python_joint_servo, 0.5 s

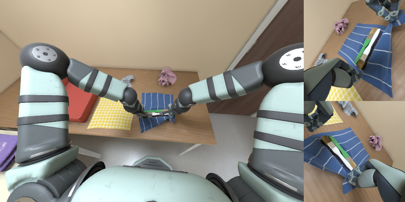R joints 128 13 44 125 43 8 5, 408 -81 90, -28 -3 -96, 95 12 -28, 0, tips 13 35 105, 18 39 104, 6 42 106, -11 39 102. L joints 122 19 48 127 51 13 5, 397 99 76, -28 3 -96, -96 9 28, 0, tips 11 -41 102, 19 -41 105, 3 -41 105, -11 -42 102. Torso joints 719. Base. Head 5 55. Camera 126 7 641, 57 5 -82, 9 -100 0
right.servo_j([2.230, 0.219, 0.762, 2.175, 0.746, 0.141, 0.091])
right.gripper.move(0.000)
right.move_thumb(0.013, 0.035, 0.105)
right.move_index(0.018, 0.039, 0.104)
right.move_middle(0.006, 0.042, 0.106)
right.move_ring(-0.011, 0.039, 0.102)
left.servo_j([2.128, 0.324, 0.841, 2.222, 0.884, 0.230, 0.084])
left.gripper.move(0.000)
left.move_thumb(0.011, -0.041, 0.102)
left.move_index(0.019, -0.041, 0.105)
left.move_middle(0.003, -0.041, 0.105)
left.move_ring(-0.011, -0.042, 0.102)
torso.move(0.719)
base.move(0.000, 0.000, 0.000)
head.move(0.088, 0.961)

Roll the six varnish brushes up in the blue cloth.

right.servo_j([2.206, 0.214, 0.750, 1.943, 0.731, -0.151, -0.061])
right.move_thumb(0.017, 0.065, 0.089)
right.move_index(0.015, 0.023, 0.095)
right.move_middle(0.004, 0.031, 0.100)
left.servo_j([2.119, 0.322, 0.842, 2.018, 0.867, -0.035, -0.073])
left.move_thumb(0.011, -0.039, 0.102)
left.move_middle(0.003, -0.041, 0.106)
